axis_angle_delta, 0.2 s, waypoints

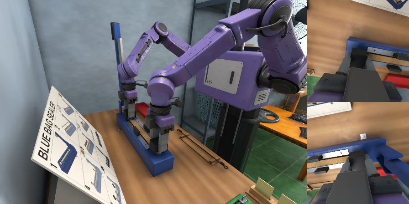R 550 -156 897, 0 0 -100, 0 -100 0, 41. L 546 118 897, 0 0 -100, 1 -100 0, 41. Base. Camera 788 493 1231, -46 -81 -37, -87 49 3

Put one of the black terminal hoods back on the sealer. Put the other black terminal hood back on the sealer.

right position: 0.0 0.0 -1.6; rotation: 0.79 -0.60 0.12 0.1; gripper: 3.1
left position: 0.0 0.0 -1.6; rotation: -0.72 -0.65 0.23 0.1; gripper: 3.1
base: 0.0 0.0 0.0
